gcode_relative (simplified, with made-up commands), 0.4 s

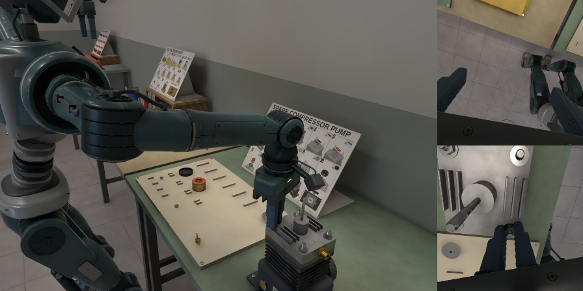R 329 -598 193, 0 0 -100, -97 -23 0, 12. L 283 396 512, 0 0 -100, 0 -100 0, 110. Base. Camera -95 -960 605, 55 73 -40, 80 -60 0

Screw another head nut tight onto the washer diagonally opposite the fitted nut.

T1 G91 G1 X0.0 Y0.0 Z0.0 A-0.1 B0.2 C-46.6 S0.0
